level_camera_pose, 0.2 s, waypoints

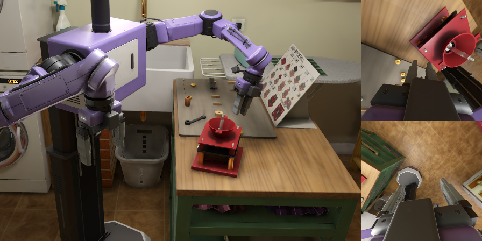R -166 543 828, 0 100 0, -62 0 -78, 94. L 252 684 1347, -23 97 -10, -88 -25 -41, 24. Base. Camera 851, 2 48 88, 100 -4 0
R458636457500600500438500422094 L563671587477597490412475459024 B500500500

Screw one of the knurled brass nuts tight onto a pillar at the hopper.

R459636457500600500438500422094 L568678604494600496417493445024
